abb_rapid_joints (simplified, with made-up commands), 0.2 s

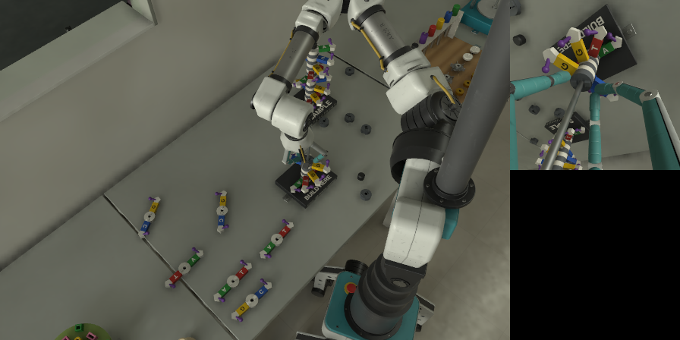R joints 121 44 -118 131 -85 88 -102, 347 -201 900, 2 -29 -96, 100 5 0, 26, tips 0 -46 200, 6 3 200, -6 3 199. Torso joints 289. Base. Camera 152 492 1936, 24 -49 -84, -93 -37 -6
MoveAbsJ [121.2,44.3,-118.1,130.9,-85.3,88.0,-101.8], v10, fine, tool0;
g_MoveTo 26.4;
Set_thumb [0.0,-45.5,199.7];
Set_index [5.9,2.8,200.0];
Set_middle [-6.0,3.0,199.4];
Set_torso [288.7];
Set_base [0.0,0.0,0.0];

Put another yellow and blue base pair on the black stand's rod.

MoveAbsJ [122.5,38.5,-114.7,122.4,-76.4,90.4,-93.5], v200, fine, tool0;
g_MoveTo 26.8;
Set_thumb [0.0,-46.9,199.7];
Set_index [5.1,3.0,199.9];
Set_middle [-5.9,3.0,199.3];
Set_base [0.1,-0.1,0.0];
